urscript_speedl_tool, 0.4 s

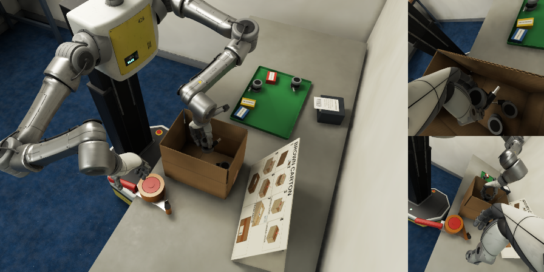R -253 909 504, -12 98 -13, 66 17 73, 60, tips 12 13 134, 25 89 135, 6 89 136, -11 89 131. L 1 1040 737, 24 89 -38, 47 -45 -76, 36, tips 14 -25 133, 26 -79 135, 7 -75 134, -11 -73 132. Base. Camera 1992, -1 80 60, 100 1 0

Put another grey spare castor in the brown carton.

speedl(in_tool([0.001, -0.001, 0.000, 0.00, 0.00, 0.00]), a=5) # right
rq_move(108) # right
set_thumb([0.000, 0.000, 0.000]) # right
set_index([0.000, 0.000, 0.000]) # right
set_middle([0.000, 0.000, 0.000]) # right
set_ring([0.000, 0.000, 0.000]) # right
speedl(in_tool([0.000, -0.086, 0.170, 0.00, 0.00, 0.00]), a=5) # left
rq_move(203) # left
set_thumb([0.000, 0.000, 0.000]) # left
set_index([0.000, 0.000, 0.000]) # left
set_middle([0.000, 0.000, 0.000]) # left
set_ring([0.000, 0.000, 0.000]) # left
set_base([0.000, 0.000, 0.000])
